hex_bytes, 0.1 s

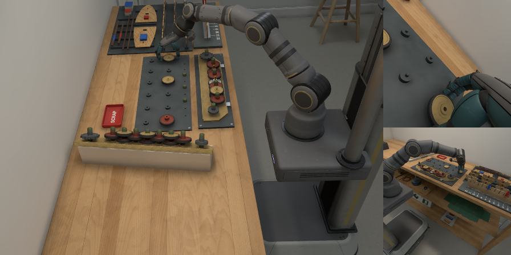R -123 833 1319, 0 100 0, -100 0 -2, 58, tips 13 4 104, 20 74 105, 5 75 106. Base. Camera 1673, -2 68 73, 100 4 0

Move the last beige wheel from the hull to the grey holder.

8087FF7C380080080042F800800800800800800800800800800800800
